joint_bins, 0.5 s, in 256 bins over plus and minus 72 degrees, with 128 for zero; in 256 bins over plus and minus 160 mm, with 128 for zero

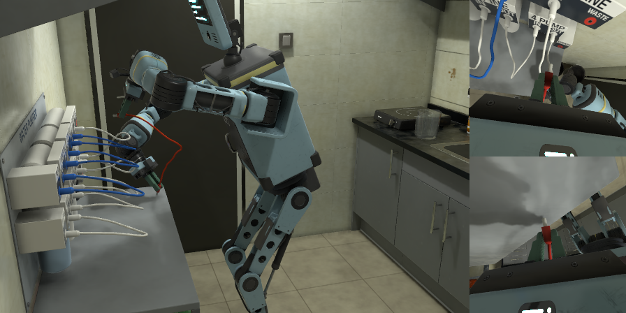R joints 91 29 -96 87 115 -71 89, 390 -57 820, -52 41 -75, -64 -77 2, 14. L joints 126 16 -82 101 80 -89 87, 505 -9 1140, 44 -13 -89, 0 -99 15, 14. Torso joints 448. Base. Camera 525 1753 1532, -23 -92 -31, -97 25 -1

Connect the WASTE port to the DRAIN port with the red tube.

142 139 128 145 121 126 131 0 127 128 128 128 128 128 128 0 129 128 128 128
